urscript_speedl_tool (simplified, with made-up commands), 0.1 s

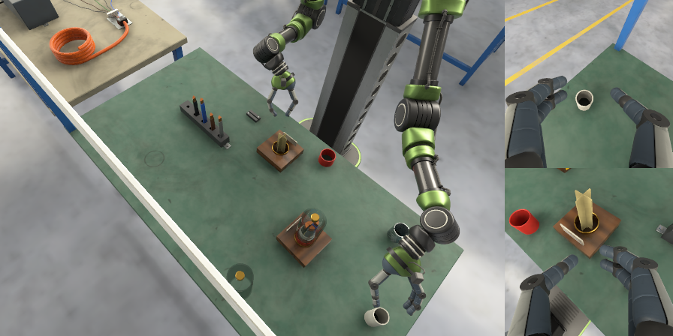R 135 934 801, -2 73 -68, -100 -1 2, 31, tips 0 -25 145, 12 24 147, -12 24 146. L 384 865 108, -10 65 -76, -99 0 13, 64, tips 0 41 145, 12 -40 146, -12 -40 146. Base. Camera 1039, 2 86 51, 100 -3 0

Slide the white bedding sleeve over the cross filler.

right: speedl(in_tool([-0.057, 0.000, 0.064, 0.00, 0.00, 0.00]), a=5)
right: rq_move(192)
right: set_thumb([0.000, 0.000, 0.000])
right: set_index([0.000, 0.000, 0.000])
right: set_middle([0.000, 0.000, 0.000])
left: speedl(in_tool([-0.065, 0.000, 0.057, 0.00, 0.00, 0.00]), a=5)
left: rq_move(126)
left: set_thumb([0.000, 0.000, 0.000])
left: set_index([0.000, 0.000, 0.000])
left: set_middle([0.000, 0.000, 0.000])
set_base([0.000, 0.000, 0.00])
